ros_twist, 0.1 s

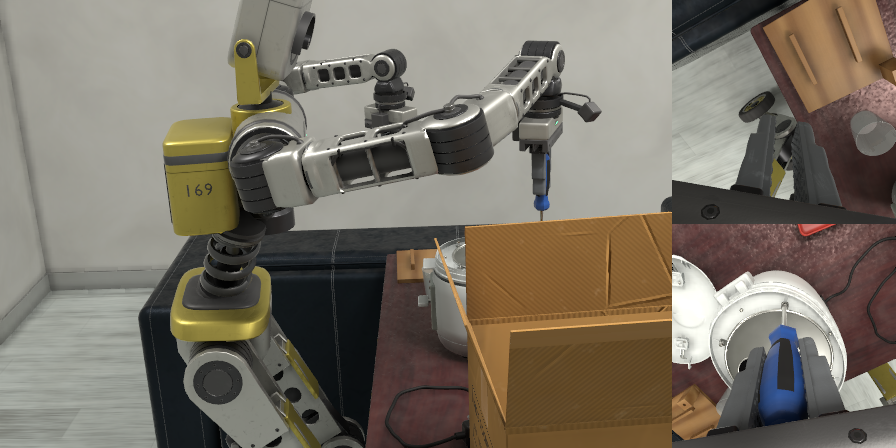R 498 -86 321, 1 3 -100, -45 -89 -3, 24. L 290 391 243, -1 0 -100, 69 -73 0, 15. Base. Camera 128 -1618 817, 1 94 -33, 100 -4 -7

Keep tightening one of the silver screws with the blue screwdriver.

right_twist: {linear: {x: -0.001, y: 0.003, z: -0.006}, angular: {x: 0.01, y: -0.03, z: 1.28}}
right_gripper: {position: 0.000}
left_twist: {linear: {x: 0.000, y: 0.000, z: 0.000}, angular: {x: 0.00, y: 0.00, z: 0.00}}
left_gripper: {position: 0.015}
cmd_vel: {linear: {x: 0.000, y: 0.000}, angular: {z: 0.00}}
